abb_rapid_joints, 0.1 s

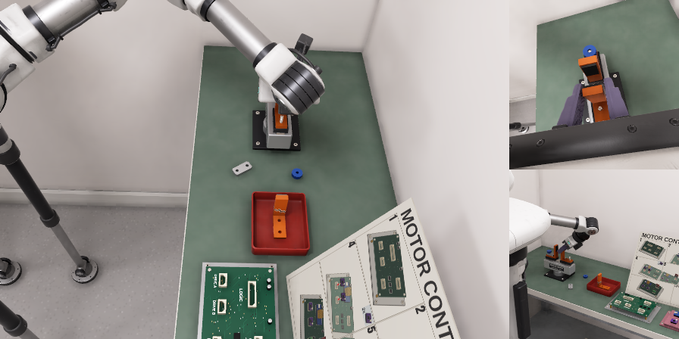R joints -44 109 103 94 103 110 -134, 779 148 144, -1 72 -70, 100 1 0, 29. Torso joints 633. Base. Camera 682 -535 781, 5 60 -80, 100 0 6
MoveAbsJ [-44.4,109.1,103.0,94.0,103.3,109.7,-133.7], vmax, fine, tool0;
g_MoveTo 28.6;
Set_torso [633.2];
Set_base [0.0,0.0,0.0];

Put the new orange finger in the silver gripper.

g_MoveTo 37.0;
Set_base [0.1,0.1,0.0];
